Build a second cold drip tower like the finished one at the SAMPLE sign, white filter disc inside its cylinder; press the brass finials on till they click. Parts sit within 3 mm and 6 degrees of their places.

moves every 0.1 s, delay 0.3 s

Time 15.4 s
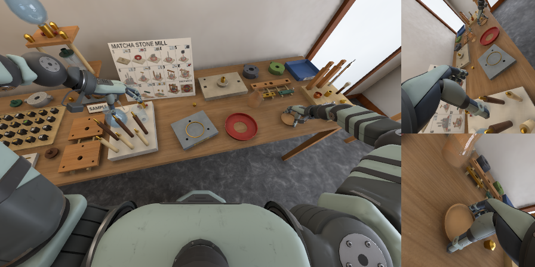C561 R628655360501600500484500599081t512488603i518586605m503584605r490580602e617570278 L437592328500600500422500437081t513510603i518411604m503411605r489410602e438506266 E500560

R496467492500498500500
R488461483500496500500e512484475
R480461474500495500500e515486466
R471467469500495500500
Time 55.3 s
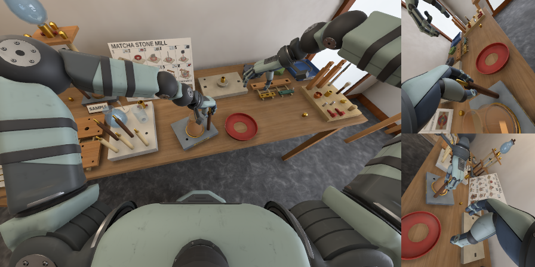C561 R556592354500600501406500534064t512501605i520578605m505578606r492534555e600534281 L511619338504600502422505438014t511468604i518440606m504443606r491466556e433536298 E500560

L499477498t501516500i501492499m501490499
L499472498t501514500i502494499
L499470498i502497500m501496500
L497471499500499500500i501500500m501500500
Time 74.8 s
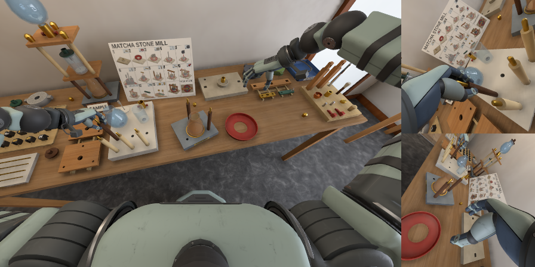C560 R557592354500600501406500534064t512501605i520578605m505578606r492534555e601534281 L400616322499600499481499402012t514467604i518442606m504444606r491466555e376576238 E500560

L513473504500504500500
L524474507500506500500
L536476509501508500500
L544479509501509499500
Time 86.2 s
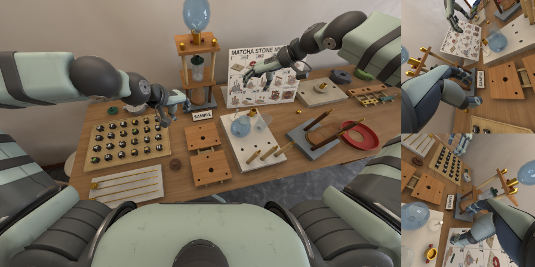C561 R557592354500600501406500534064t512501605i520578605m505578606r492534555e602534281 L485597323500600503434503425040t513487604i520434605m505434605r491466556e407531278 E500560

hold
E497500
E478498
E449495
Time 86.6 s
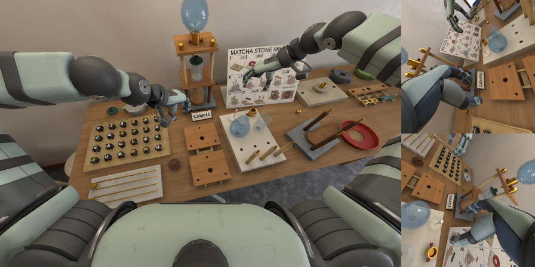C561 R556593354500600501406500534064t512501605i520578605m505578606r492534555e600534281 L484597323500600503434502425040t513487604i520434605m505434605r491466556e405531278 E500560

E418492
E399491
E401491
E423493
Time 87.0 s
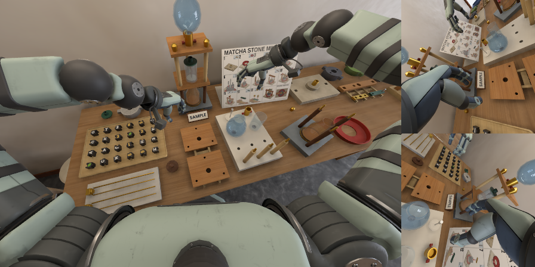C560 R541593360500600501402500522064t512501605i520578605m505578606r492534555e594534292 L474597320499600503444502417040t513487604i520434605m505434605r491466556e401531266 E493560

hold
hold
hold
hold
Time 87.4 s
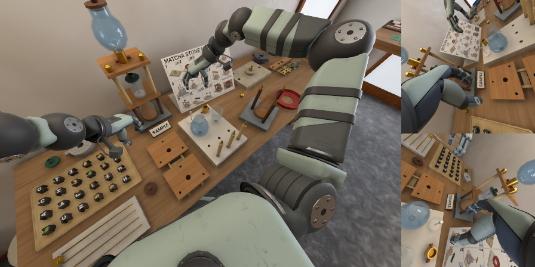C558 R490593364500600501401500483064t512501605i520578605m505578606r492534555e564535322 L442597302498600503479502402040t513487604i520434605m505434605r491466556e395531225 E471557

hold
hold
hold
Rt500499500i500501500
Rt500492499i499509497m500505498r500500504
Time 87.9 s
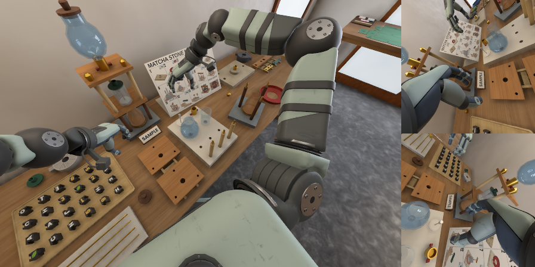C558 R484594363500600501402500479064t512501605i520578605m505578606r492534555e560535324 L440598299498600503483502401040t513487604i520434605m505434605r491466556e396532220 E468557

Rt500480495i499521492m499516495r499504520
Rt500473489i498528487m499523491r497536541
Rt499476486i498524487m498524490r496569531
Rt500485488m499518491r498572511
Rm499511493r501548492
hold
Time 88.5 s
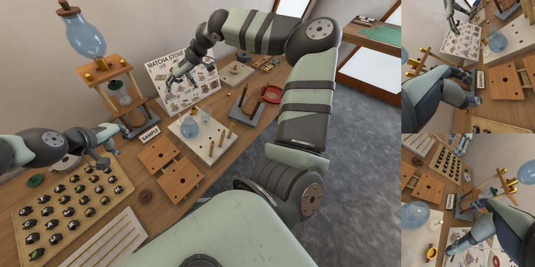C558 R484594363500600501402500479081t512479599i519601596m505596600r490548588e560535324 L440598299498600503483502401040t513487604i520434605m505434605r491466556e396532220 E468557

Rr501506496
R498501497500501500500t500502503i500495504m500496504r500496504 L498499498500499500500
R494504492500503500500t500506506i500492507m500492507r500491507 L492498496500498500500
R489509485500506500500t500509508i500489508m500489509r500488509 L484497493500495500500
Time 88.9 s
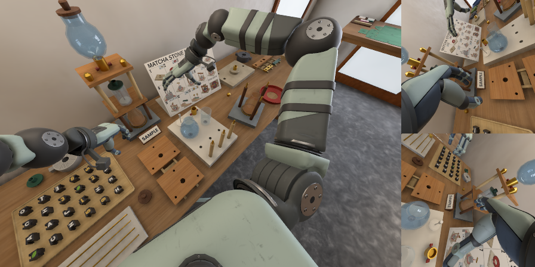C558 R484594363500600501402500479081t512469589i518610590m503610591r490610588e560535324 L440598299498600503483502401040t513487604i520434605m505434605r491466556e396532220 E468557

R483514478500510500500t500510507i500488508m500488508r500488508 L476497491499491499500
R479517474500513500500t500508505i500488507m500488507r500488507 L471496489499488499500
R477519473500516500500i500489506m500488505r500489505 L468495489499486499500
R477520473500518500500t500505503i500494504m500494503r500495503 L470495489499487499500
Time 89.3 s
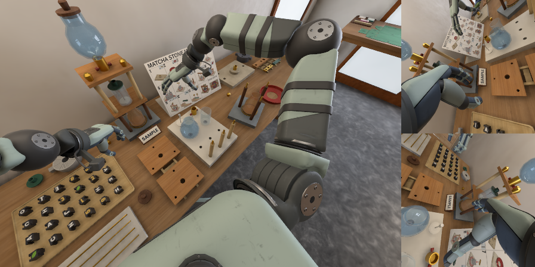C558 R480598358500600500401500488081t512477597i518600598m503600600r490599597e561536325 L433597297499600502491502400040t513487604i520434605m505434605r491466556e394532215 E468557

R478521474500518500500t500506503i500495502m500495501r500496501 L473495490499489499500
R480521476500518501500t500508504i500496502 L478496492499492500500
R480521477500518501500t500507503i500498501 L484497494499495500500
R481522478500518500500t501520505i500492502m500494501 L491498496
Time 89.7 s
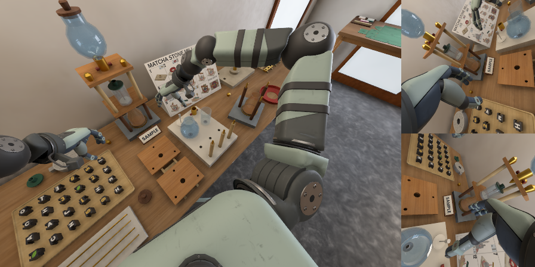C558 R471605348500600500401500510081t512483600i518591604m503590605r490590602e560537326 L422595293500600500508500400040t513487604i520434605m505434605r491466556e393534209 E468557

R481523478500518500500t501502501i500501500m500500501e466503504 L497499498500499500500
R480524478500519500500t500499499m500501500e461505503 L500499499
R480527477500519500500t500493498
R480529478500518500500t500497499i500503499
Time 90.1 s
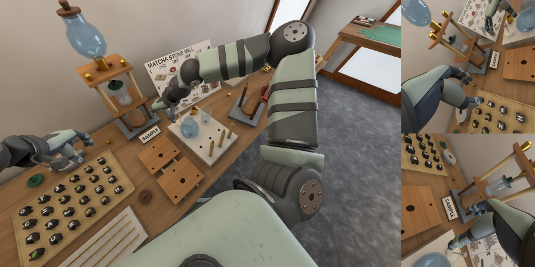C558 R462615339500600500407500536075t513497605i517583606m504585605r490588602e550537327 L415594291500600499514499401040t513487604i520434605m505434605r491466556e392535205 E468557

R480532477500517500500
R481531479500515500500
R484527482500511501500
R489521486500508501500
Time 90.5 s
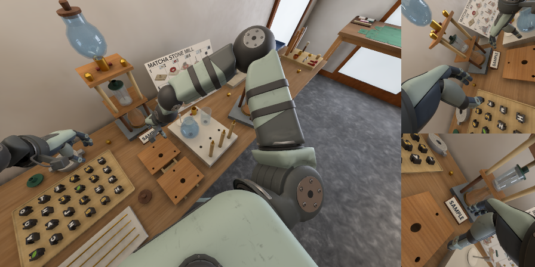C558 R452629328501600500422501562081t513492604i517586605m504587605r490588602e526541326 L416594291500600499515499401040t513487604i520434605m505434605r491466556e392535205 E468557

R494515491500505500500
R497509494
hold
hold
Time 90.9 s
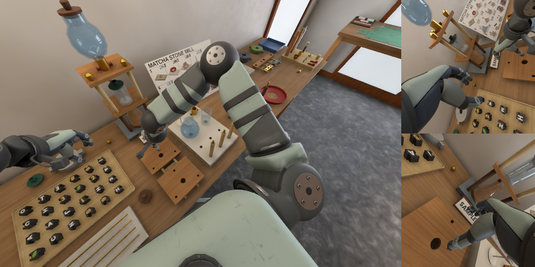C558 R447638323500600500430500571081t513492604i517585605m504588605r490588602e514545323 L416594291500600500515499401040t513487604i520434605m505434605r491466556e392535205 E468557

R501499500
hold
hold
hold
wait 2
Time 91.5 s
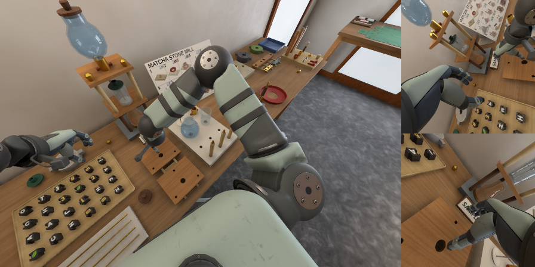C558 R446640322501600500430500572081t513492604i517585605m504588605r490588602e511547322 L416594291500600500515499401040t513487604i520434605m505434605r491466556e392535205 E468557

hold
R502499501 L503499500
R503499501
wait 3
R502506500
R502513501500501501500
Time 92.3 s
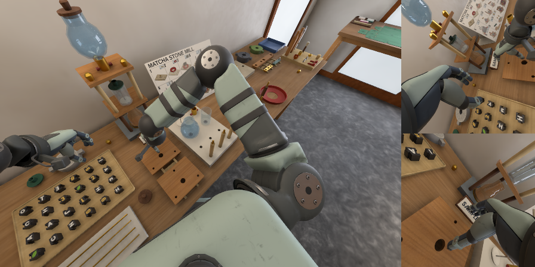C558 R447639322501600500430500572081t513492604i517585605m504588605r490588602e511547322 L416594291500600500515499401040t513487604i520434605m505434605r491466556e392535206 E468557

R503518501
R503518500
R502518500
R501517500e498516504
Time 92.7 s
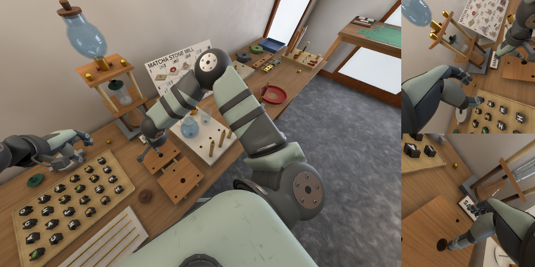C558 R447643323500600500431500572081t513492604i517585605m504588605r490588602e511548323 L416594291500600500515500401040t513487604i520434605m505434605r491466556e392535206 E468557

R501513499
R501509500
R501505500
hold
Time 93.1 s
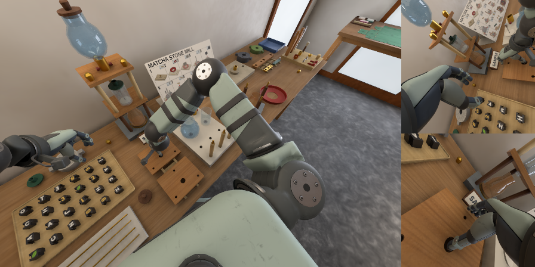C558 R447651323500600500431500572081t513492604i517585605m504588605r490588602e509554324 L416594291500600500515500401040t513487604i520434605m505434605r491466556e392535206 E468557

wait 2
Rt500506501i500499500m500496500r500496500
Rt500508501i500497500m500495500r500495500
Rm500495500r500495500
Rt499500500i500504499m500495500r500495500
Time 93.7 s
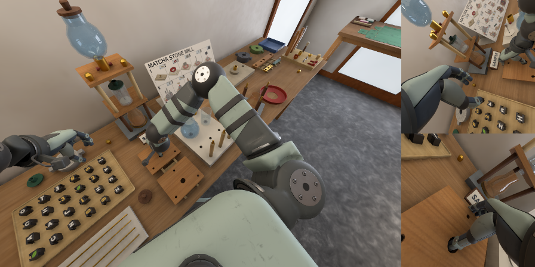C558 R447653323500600500431500572081t513492604i517585605m504588605r490588602e509557324 L416594291500600500515500401040t513487604i520434605m505434605r491466556e392535206 E468557

Rm500495500r500495500
Rm500495500r500495500
Rm500495500r500495500
Rm500495500r500495500
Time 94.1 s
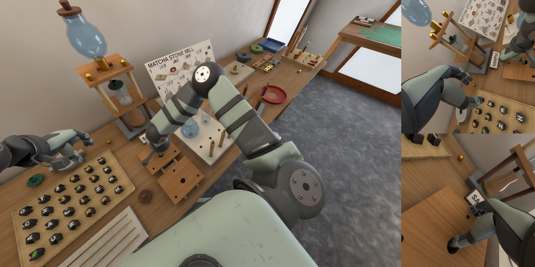C558 R447653323500600500431500572074t513496604i517582606m504582605r490582602e509557324 L416594291500600500515500401040t513487604i520434605m505434605r491466556e392535206 E468557

Rt500505501i500499500m500499500r500499500
Rt501512502i500495501m500499500
Rt501520502i500492502m500497500r500501500
Rt500519501i500492502m500495500r500498500
Rm500492500r500495501
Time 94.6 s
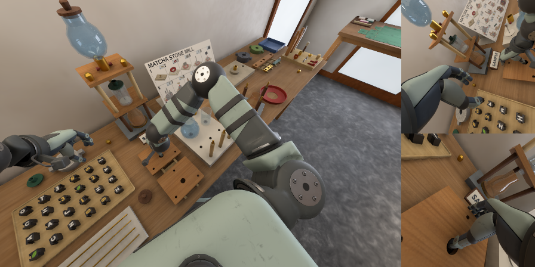C558 R447653323500600500431500572074t512495604i517586605m504577605r490576602e509557324 L416594291500600500515499401040t513487604i520434605m505434605r491466556e392535206 E468557

Ri500494501
hold
Ri500495501r500496500
Rt499516501i500497501
R502495499
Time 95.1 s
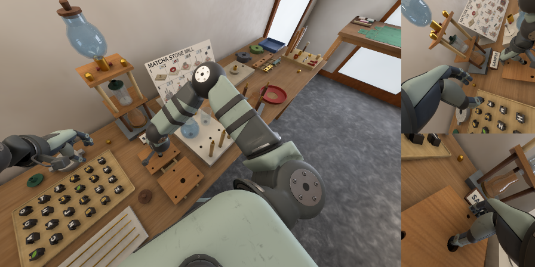C558 R447653323500600500431500572067t513499605i517580607m503578605r489578602e509557324 L416594291500600500515499401040t513487604i520434605m505434605r491466556e392535206 E468557

R502488499
R501478500
R501469500
R505460499500499500500
R510451500t498516501i500495501r501496500
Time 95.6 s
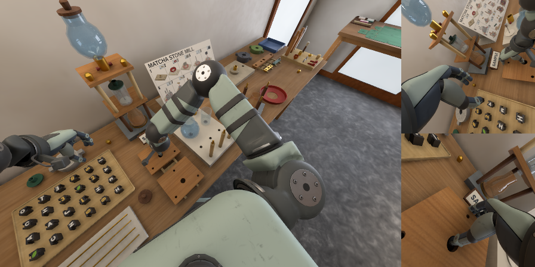C558 R447650322500600500431500572068t513499605i517581607m503578605r489578602e510553324 L416594291500600499515499401040t513487604i520434605m505434605r491466556e392535205 E468557

R516448501500498500500e530468498
R523450503500498500500
R531454507500497500500
R537459511500497500500 L502499500
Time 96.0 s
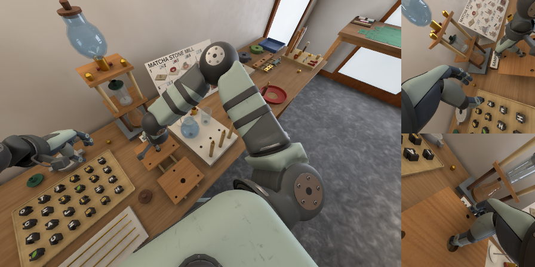C558 R449635323500600500430499572068t513499605i517581607m503578605r489578602e515543323 L416594291500600500515499401040t513487604i520434605m505434605r491466556e393535205 E468557

R542467515500497499500
R546474519500497499500
R548480522499497500500e566508502
R548484524499497500500e565516500
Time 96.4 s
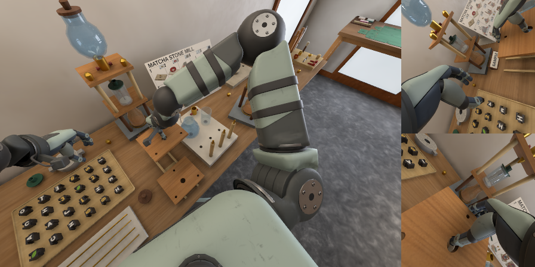C558 R463613326499600501427499568068t512499605i517581607m503578605r490578602e541530323 L416594291500600500515499401040t513487604i520434605m505434605r491466556e392535206 E468557

R548486526500497500500e562521496
R547488527500497500500
R547490528500497499500
R546490530500497499500t498516501
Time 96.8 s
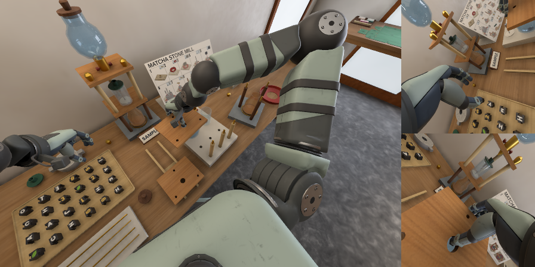C558 R480606335499600500424500565068t512499605i517581607m503578605r490578602e563533323 L416594291500600500515500401040t513487604i520434605m505434605r491466556e392535206 E468557

R546490531500497500500
R546491530500497500500
R545492530501497499500
R544492531501498499500
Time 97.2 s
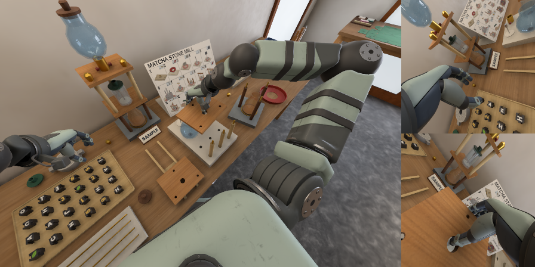C558 R500602347499600500421500562068t512499605i517581607m503578605r490578602e585544318 L416594291500600499515499401040t513487604i520434605m505434605r491466556e392535206 E468557

R544492531500498499500
R545492531500497499500
R545493531501497499500
R544494531501497500500
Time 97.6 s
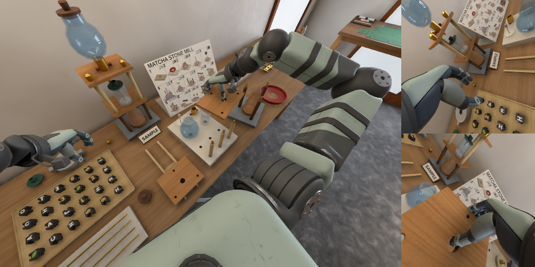C558 R522599363499600500419499558068t512499605i517581607m503578605r490578602e598556312 L416594291500600499515499401040t513487604i520434605m505434605r491466556e392535206 E468557

R544495530
R545495531500498499500
R544498529500497499500
R542503528501497499500
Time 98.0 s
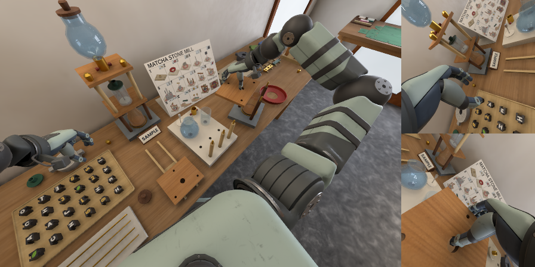C558 R539597375499600499417499555068t512499605i517581607m503578605r490578602e599557311 L416594291500600499515499401040t513487604i520434605m505434605r491466556e392535206 E468557

R536509523501498499500
R527515516500498499500
R516517508
R506515503
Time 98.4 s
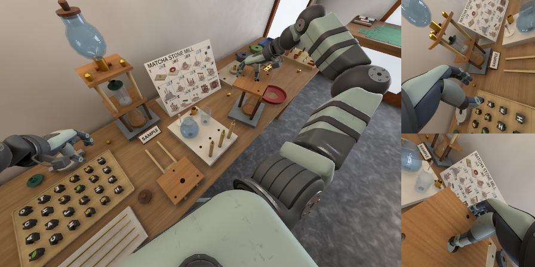C558 R560598389499600499414500551068t512499605i517581607m503578605r490578602e592551316 L416594291500600499515499401040t513487604i520434605m505434605r491466556e392535206 E468557

R501509499501500500500
hold
hold
hold
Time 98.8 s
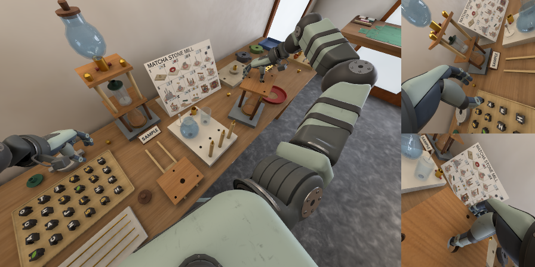C558 R566605393500600499413500550068t511499605i517581607m503578605r490578602e590552318 L416594291500600499515499401040t513487604i520434605m505434605r491466556e392535205 E468557

hold
Rt500516501i499496501m501492500
hold
R499498497
R498498497
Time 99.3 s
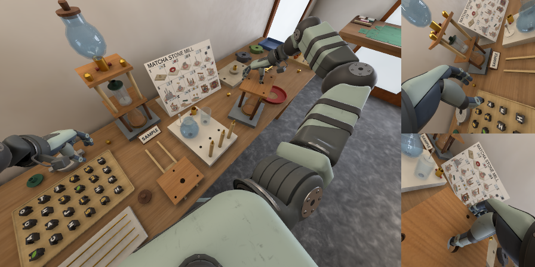C558 R566606393500600500413500550068t512499605i517581607m503578605r490578602e591553317 L416594291500600499515499401040t513487604i520434605m505434605r491466556e392535205 E468557

hold
hold
hold
hold
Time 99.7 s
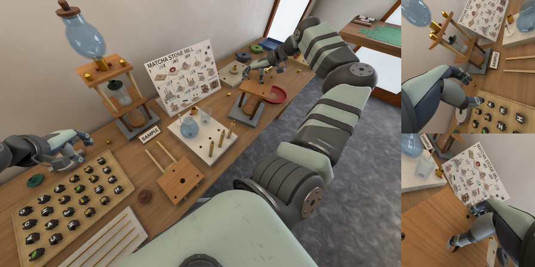C558 R565606393500600500413500550068t512499605i517581607m504578606r490578602e591553317 L416594291500600499515499401040t513487604i520434605m505434605r491466556e392535205 E468557

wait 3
R500499498499499500500
R500499498498499501500
R500499499498499502500
R500500500498499502500
R499501499497499501500e489501509
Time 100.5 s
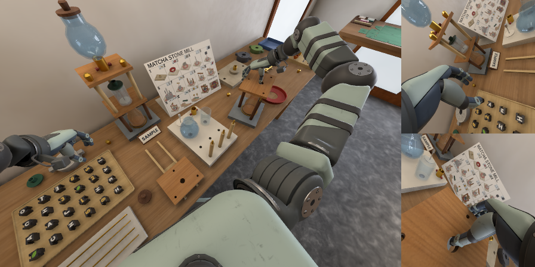C558 R565606392499600498413500549068t512499605i517581607m504578606r490578602e590553318 L416594291500600499515499401040t513487604i520434605m505434605r491466556e392535205 E468557

R499502498
R499503498499500501500
R500504498
R500505498
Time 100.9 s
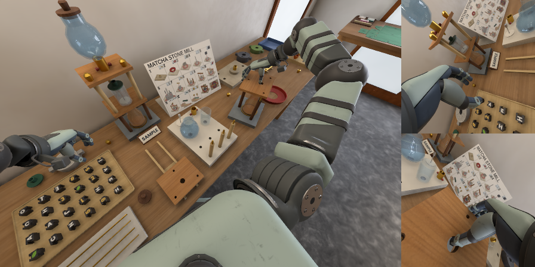C558 R565607393497600495412500548068t512499605i517581607m504578606r490578602e587553320 L416594291500600499515499401040t513487604i520434605m505434605r491466556e392535205 E468557

R500505498
R500503498
hold
hold
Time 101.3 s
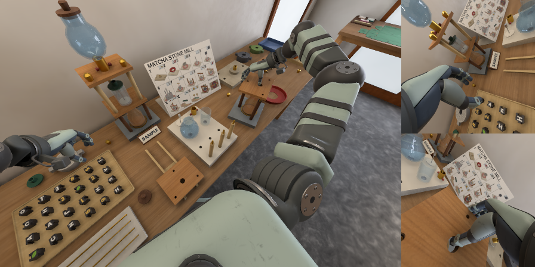C558 R565609393496600495412499548068t512499605i517581607m504578606r490578602e587554320 L416594291500600499515499401040t513487604i520434605m505434605r491466556e392535205 E468557

hold
R500502498
R500506498
R499509498
R499509499
